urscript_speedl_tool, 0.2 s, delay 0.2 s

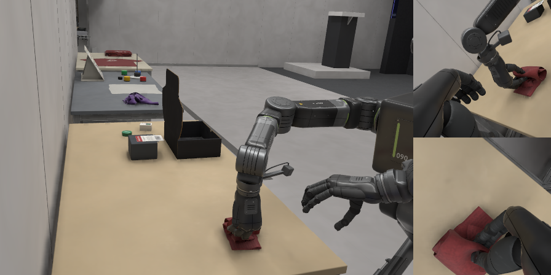R 132 548 921, -15 74 65, 17 67 -72, 5, tips 15 35 125, 23 54 127, 4 56 126, -13 52 123, -29 53 111. L 284 407 748, -35 92 19, 82 40 -42, 60, tips 15 -9 124, 21 -85 126, 4 -84 125, -12 -85 121, -27 -86 110. Base. Camera 594, 2 31 95, 100 -5 0

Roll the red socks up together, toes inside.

speedl(in_tool([-0.002, 0.000, -0.032, 0.00, 0.00, 0.00]), a=5) # right
rq_move(96) # right
set_thumb([0.002, -0.013, -0.002]) # right
set_index([-0.006, 0.010, -0.006]) # right
set_middle([0.000, 0.012, -0.004]) # right
set_ring([0.003, 0.006, -0.006]) # right
set_little([0.003, 0.005, -0.002]) # right
speedl(in_tool([0.000, 0.000, 0.000, 0.00, 0.00, 0.00]), a=5) # left
rq_move(96) # left
set_thumb([0.000, 0.000, 0.000]) # left
set_index([0.000, 0.000, 0.000]) # left
set_middle([0.000, 0.000, 0.000]) # left
set_ring([0.000, 0.000, 0.000]) # left
set_little([0.000, 0.000, 0.000]) # left
set_base([0.000, 0.000, 0.00])
